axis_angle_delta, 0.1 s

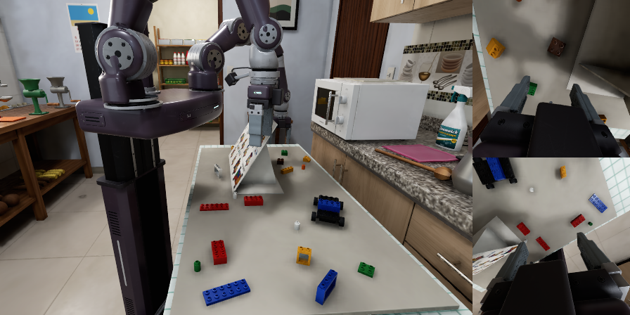R 341 -77 1099, 0 0 -100, 0 -100 0, 94. L 275 544 907, 0 -1 -100, -92 -40 0, 78. Base. Camera 490 -665 1262, -32 88 -34, 94 35 1

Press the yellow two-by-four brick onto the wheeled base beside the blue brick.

right position: 0.0 0.0 0.0; rotation: 0.07 -0.99 -0.10 0.1
left position: -2.9 5.0 0.1; rotation: 0.22 0.14 0.97 2.6
base: 0.0 0.0 0.0
